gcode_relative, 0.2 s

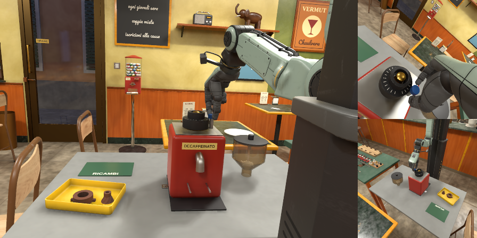R 483 194 274, 0 0 -100, 95 30 0, 19, tips 19 30 148, 20 83 150, 8 54 84, -13 48 76. Camera -325 216 418, 97 11 -21, 12 -99 5

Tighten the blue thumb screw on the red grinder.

G91 G1 X-0.5 Y0.3 Z0.6 A-0.3 B0.2 C13.2 S18.8
M100 (index) -0.2 -0.2 0.9
M100 (middle) 0.0 -1.6 4.3
